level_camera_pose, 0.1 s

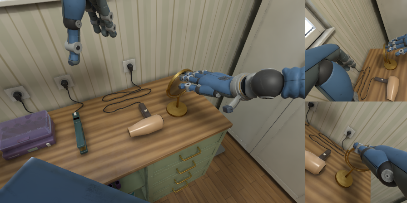R 226 544 535, -3 98 18, -44 -17 88, 46, tips 93 165 119, 47 229 154, 8 245 163, -30 231 155. L -172 219 476, 0 100 0, -33 0 -94, 154, tips 26 17 196, 37 -167 198, 7 -168 200, -22 -169 194. Camera 758, 0 70 72, 100 0 0
R556636384497598518456483588046t500500500i500500500m500500500r500500500 L457555369500600500467500406154t500500500i500500500m500500500r500500500

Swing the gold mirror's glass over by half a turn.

R556635385497598518456483588045t499500500m500501499r500500501
